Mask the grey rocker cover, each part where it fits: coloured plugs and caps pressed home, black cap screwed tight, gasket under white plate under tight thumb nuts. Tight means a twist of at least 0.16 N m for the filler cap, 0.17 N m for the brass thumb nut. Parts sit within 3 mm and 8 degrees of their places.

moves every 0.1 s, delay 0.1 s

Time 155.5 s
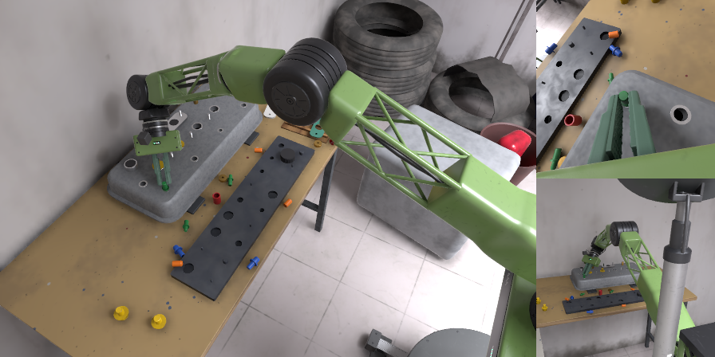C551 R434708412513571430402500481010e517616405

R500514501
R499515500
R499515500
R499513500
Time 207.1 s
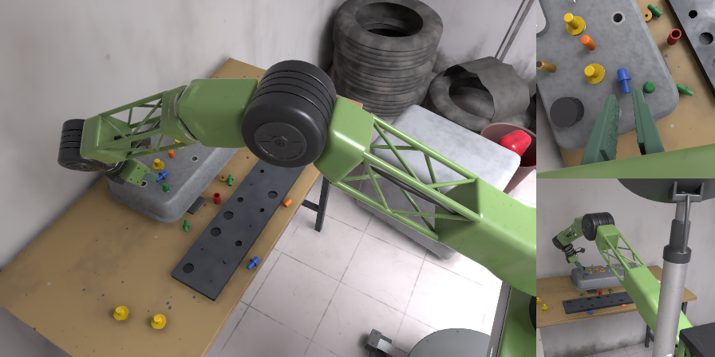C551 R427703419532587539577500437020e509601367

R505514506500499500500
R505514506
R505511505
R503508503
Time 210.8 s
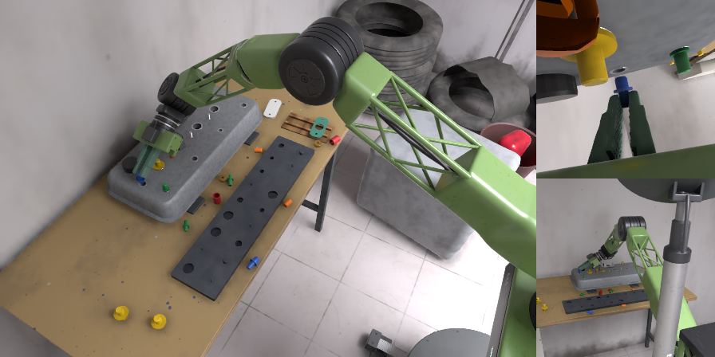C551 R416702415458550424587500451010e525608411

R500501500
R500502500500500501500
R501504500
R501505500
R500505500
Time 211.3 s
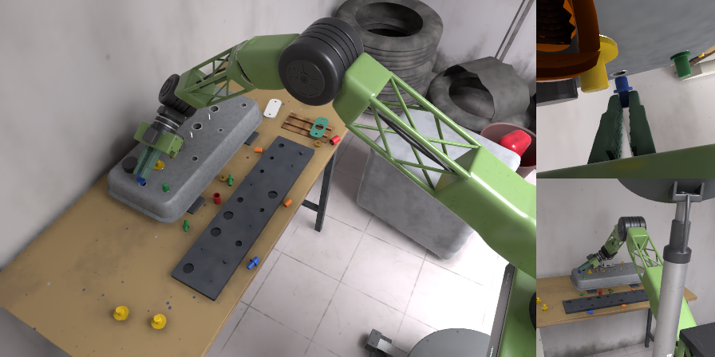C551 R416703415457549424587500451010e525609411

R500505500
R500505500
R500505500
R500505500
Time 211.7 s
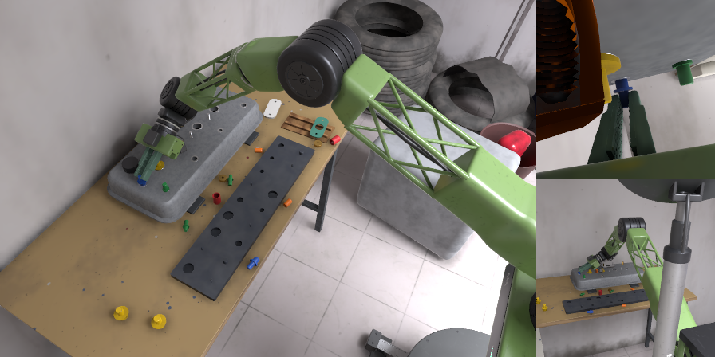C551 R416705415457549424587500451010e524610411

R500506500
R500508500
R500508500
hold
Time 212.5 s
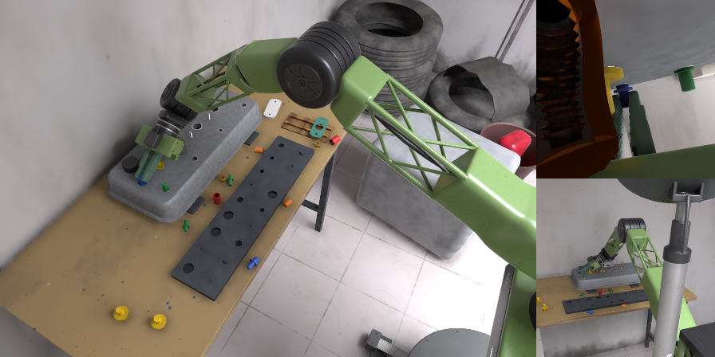C551 R416706415457549424587500451010e524611411

R500500500
hold
R500502500
R500505500
R500509500
R500512500
R500514500
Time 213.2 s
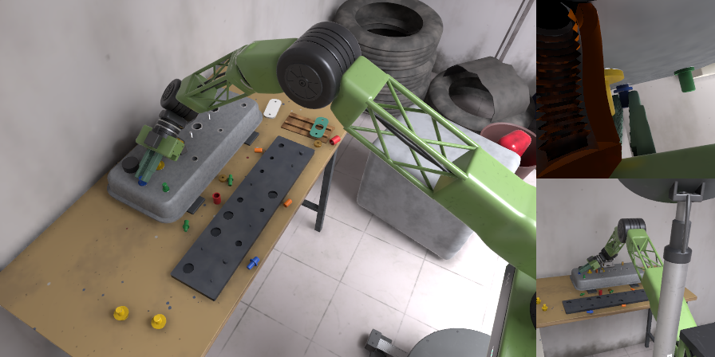C551 R416707415457548424587501451010e524612412

R500513500
R500512500
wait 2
R500509500
R500505500
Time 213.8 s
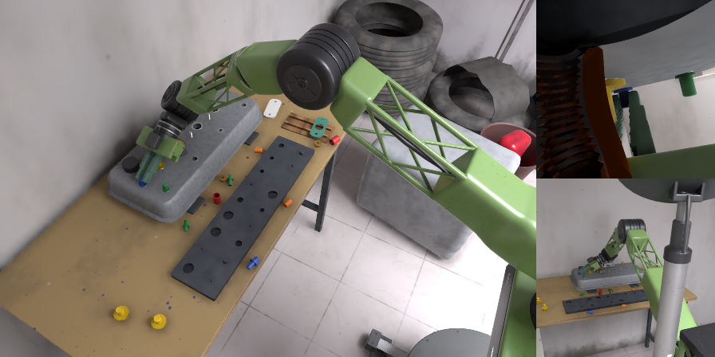C551 R416707415457548424587501451010e524612412

R500503500
R500501500
R500500500
R500500500501500500510
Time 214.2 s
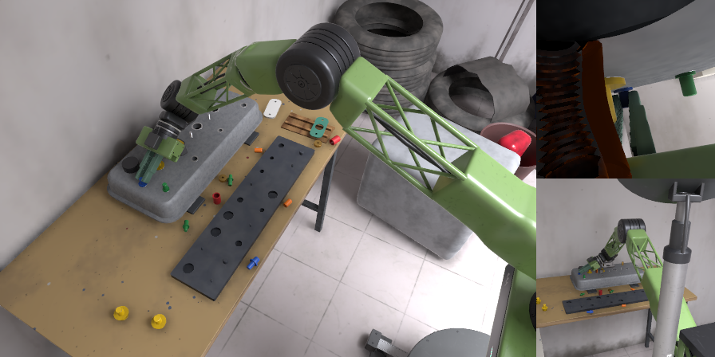C551 R416707415457549424587500451010e524612412

hold
hold
hold
hold
hold
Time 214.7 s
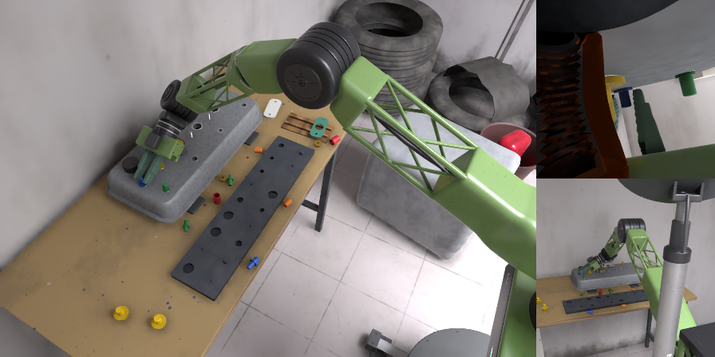C551 R416707415457549424587501451021e524611412

R500494500
R501487500501499500500
R509479502507496503500
R518477505514493507509
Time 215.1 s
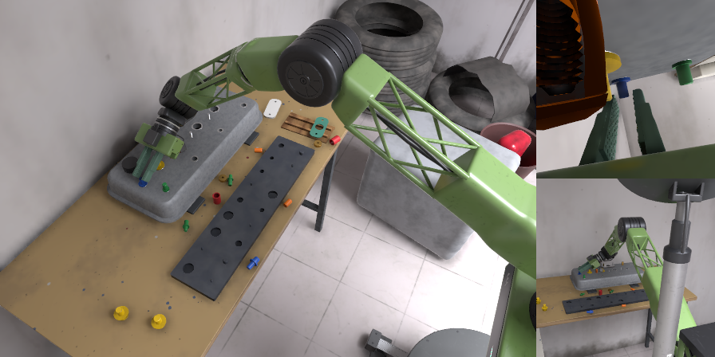C551 R417703415458552425588504453021e525607410

R530484509521488511500
R537497512526484512516
R537506512528481512500
R535507511528478511505
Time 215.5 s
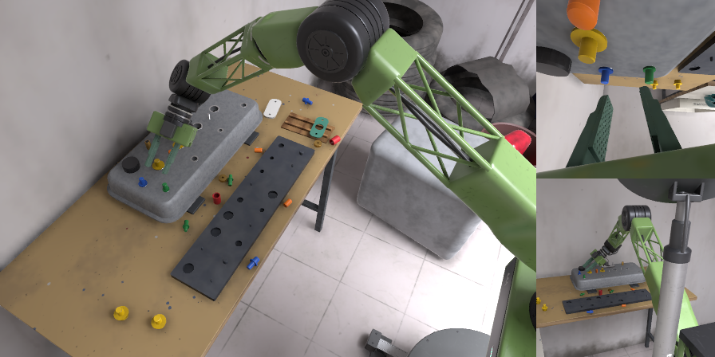C551 R431699420462569438592532479037e534589407

R533508511528477509500
R532508511527476508500
R531507510526474506500
R530508511526473504500
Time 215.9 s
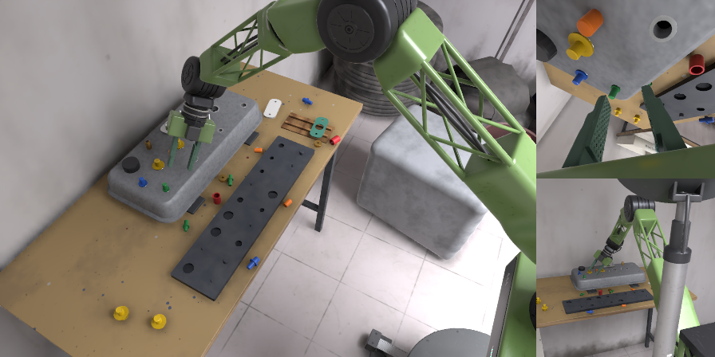C551 R445702425471585457586543527042e540578402

R530507511525473503500
R531506511524472502500
R531506512523471499500
R532507512522470497500
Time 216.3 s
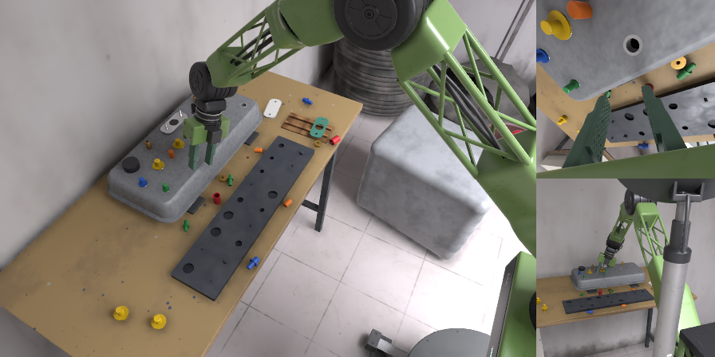C551 R458705429481596479564528572042e545569396

R532509513521470496500
R532512513520470494500
R524520510518472493500
R514526507516475492500
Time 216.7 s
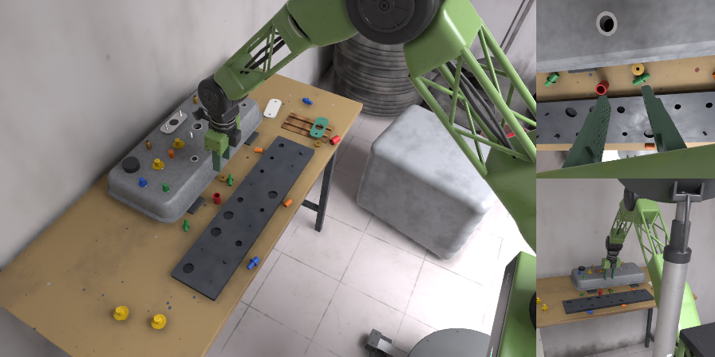C551 R471710434492600501527501596042e546565392

R506529506513480492500
R502526505510484493500
R501520504506490496500
R501513503503494498500
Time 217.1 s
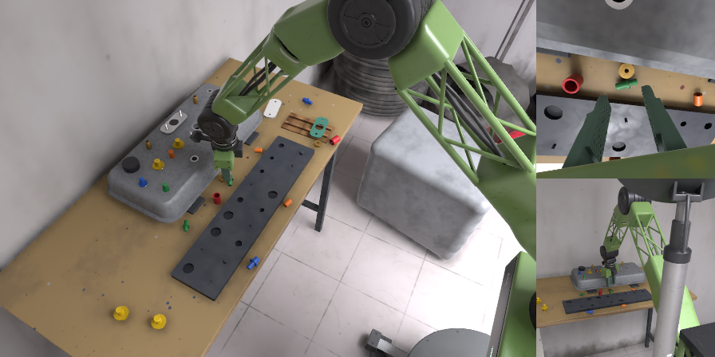C551 R473721436499599515502485599042e540571391

R501506502502498499500
hold
hold
hold
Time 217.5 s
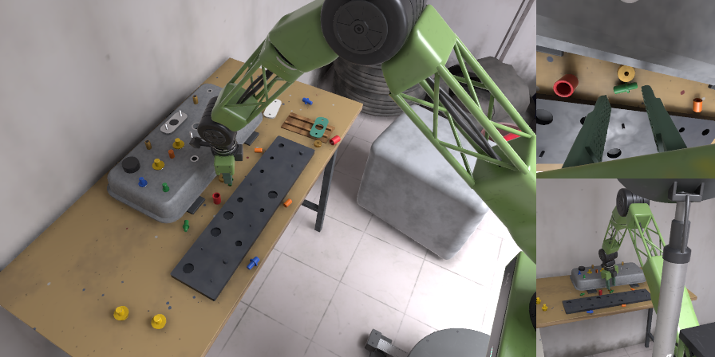C551 R473722437500599517500483599042e539572391

R500507501
R500514502499500500500
R501518503
R501516503
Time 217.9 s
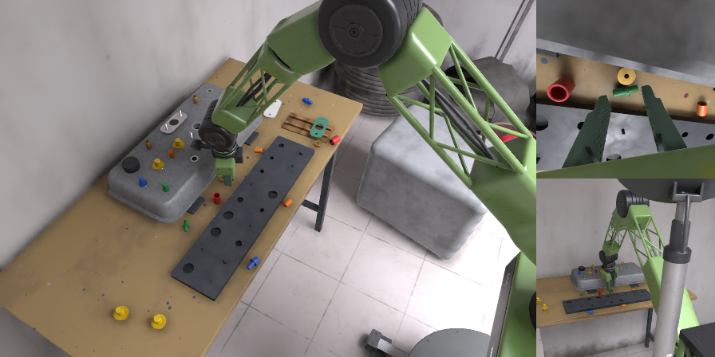C551 R473727438500599516500484599042e537575393

R500513502
R499510501
hold
hold
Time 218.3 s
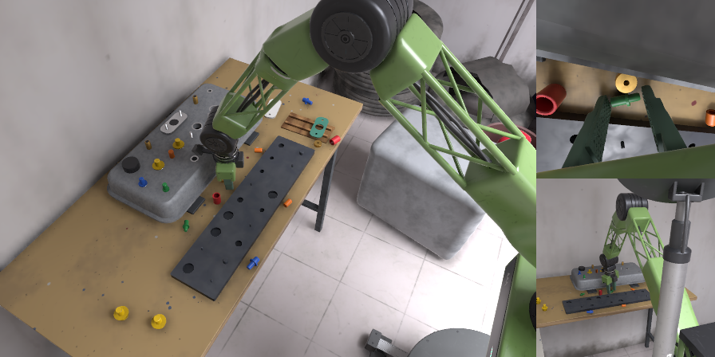C551 R473731438500599516500484599042e535578394

R500500500500499500483
hold
R501500500500500500500
hold
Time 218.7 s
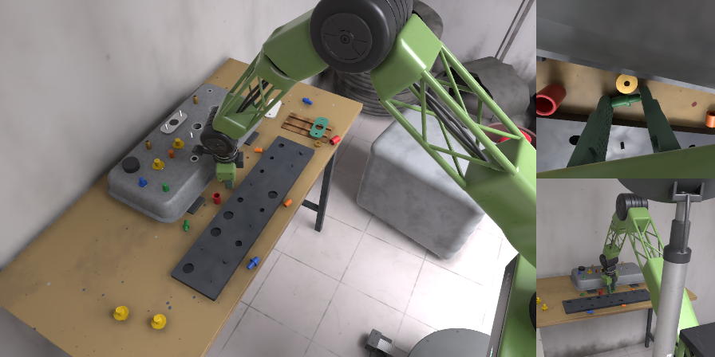C551 R473731438500599516500484599035e535578394

hold
hold
hold
hold
R500494500
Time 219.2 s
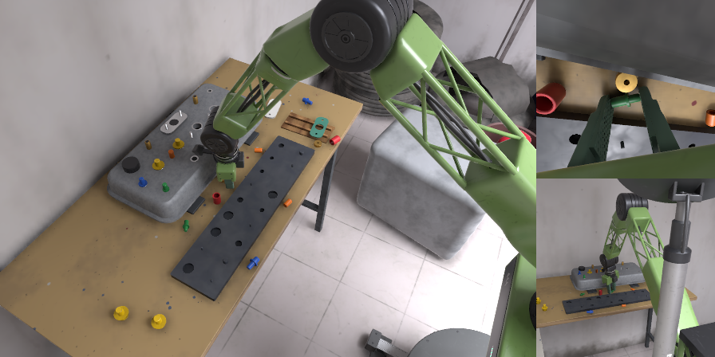C551 R473731438500599516500484599035e535578394

R499485500
R498471501
R495460503
R487452508
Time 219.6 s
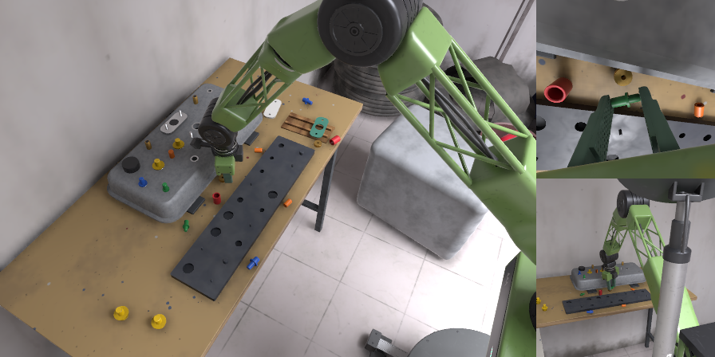C551 R472720439500599516500484599035e540571392

R476452514
R466467519
R461483522500499500500
R463498521
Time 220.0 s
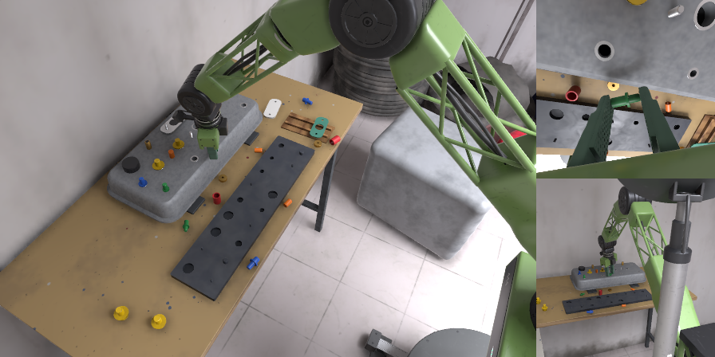C551 R459705446500599515499485599035e539572392

R472505516
R484508509
R494510504
R499506501
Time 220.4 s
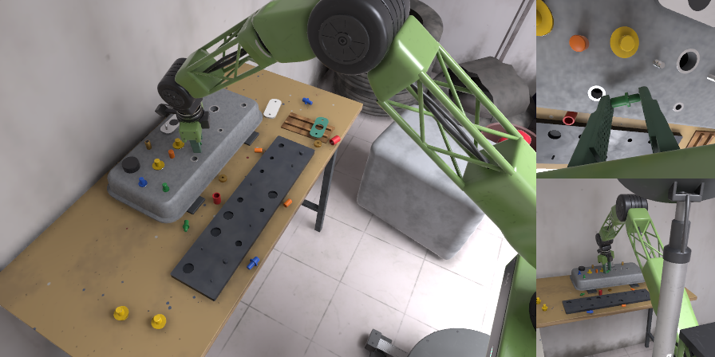C551 R451708451500599516499484599035e534579395

hold
hold
hold
R500501500
R500503500
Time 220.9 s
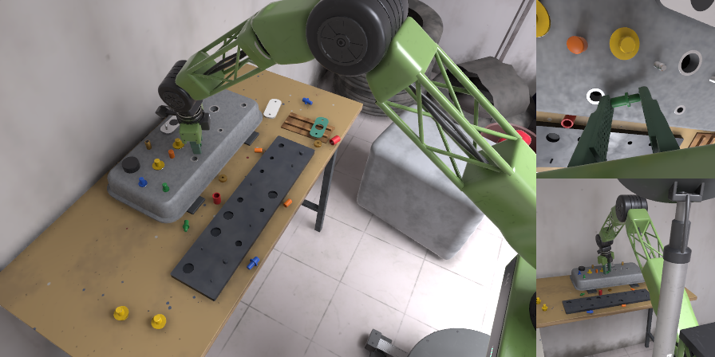C551 R451709451500599516499484599035e534580395

R500505500
R501506500
R501505500
hold
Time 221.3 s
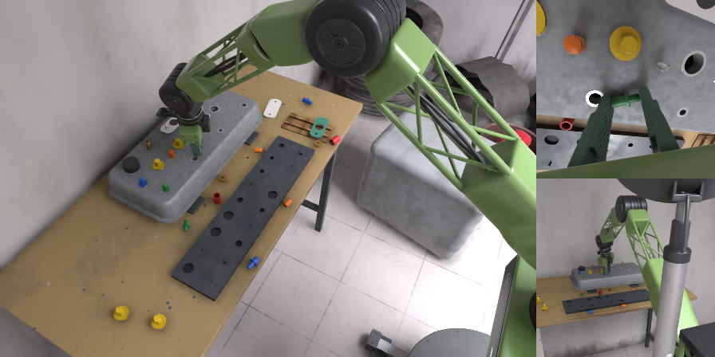C551 R451710451500599516499484599035e534580395

R500500500
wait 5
R500500500501500500510
hold
hold
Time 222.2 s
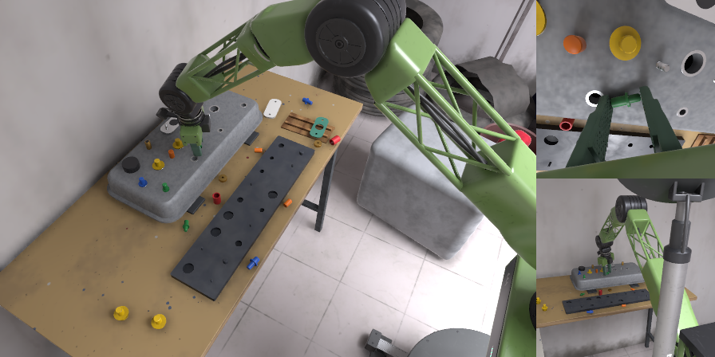C551 R451710451500599516499484599045e534580395

hold
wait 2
R500494500
R500487500501499500497
R500480499504494499500
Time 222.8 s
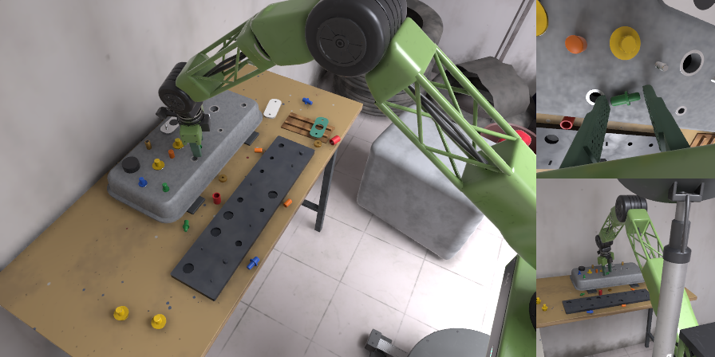C551 R451708451500599517498483599044e534579394

R500478498508488497490
R500483496513480495500
R500490494517474492492
R499497493519471489500
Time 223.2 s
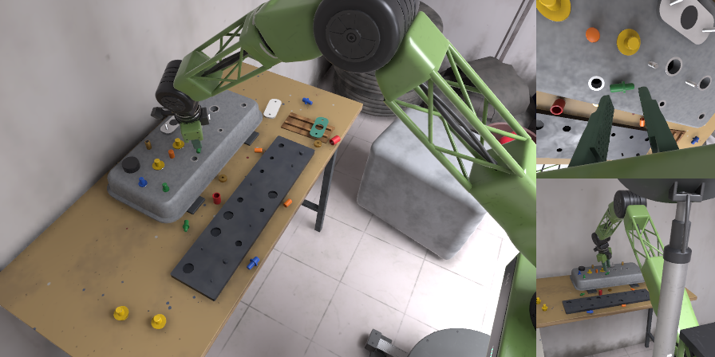C551 R452701449500594534471468590027e535573386

R500498493519472487494
R500500494519473485500
R499501494519474484500
R499501495519475482500
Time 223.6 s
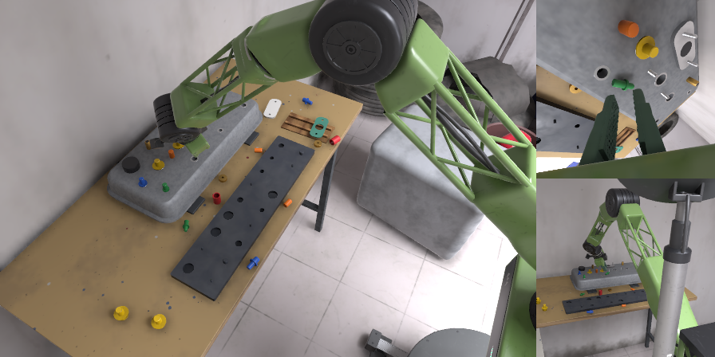C551 R451701447500581558431458559021e532572377

R500501495519477480500
R500501494519479479500
R499501494519480478500
R500502494518482478500
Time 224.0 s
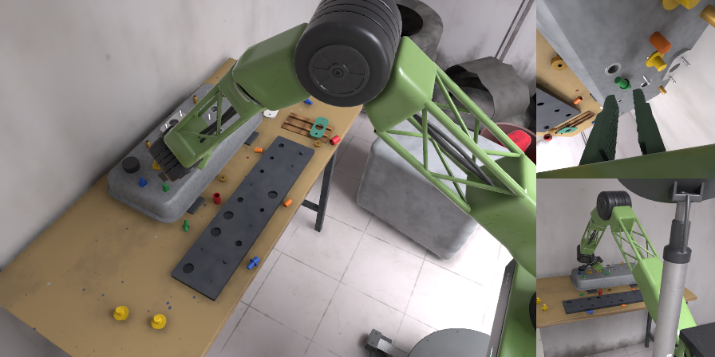C551 R451701444499563578406472522021e526576370

R500504495516485480500
R500505498513489483500
R500505501511493486500
R500505503507496491500
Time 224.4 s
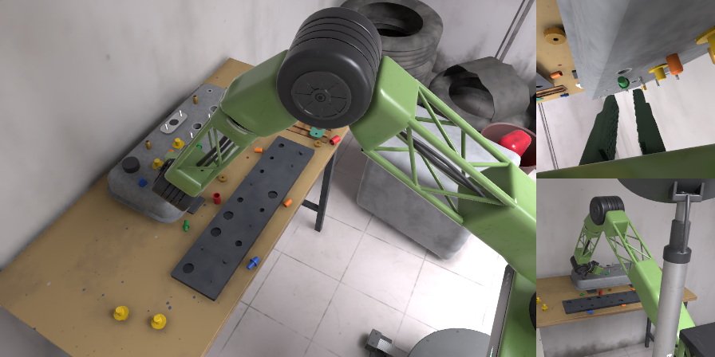C551 R451703443499546589400495501021e520583367

R500503504504498495500
hold
hold
hold
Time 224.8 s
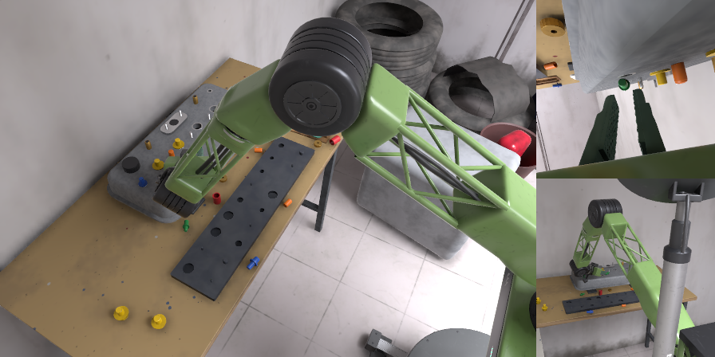C551 R451703444499543590400500499021e519584367

hold
R501504507
R501507514
R501509517499501500500
R500507514
